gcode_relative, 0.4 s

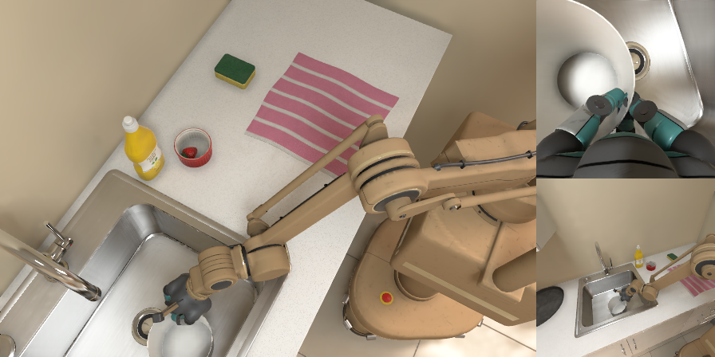R 566 544 834, 33 45 -83, 67 -73 -13, 0, tips 0 -13 120, 7 4 118, -7 4 119. Camera 298 599 1941, 20 -37 -91, -88 -48 0

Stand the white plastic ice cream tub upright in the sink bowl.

G91 G1 X0.1 Y-0.4 Z-0.2
M100 (thumb) 0.0 -26.1 22.0
M100 (index) 26.9 14.9 31.9
M100 (middle) -27.0 15.0 33.0
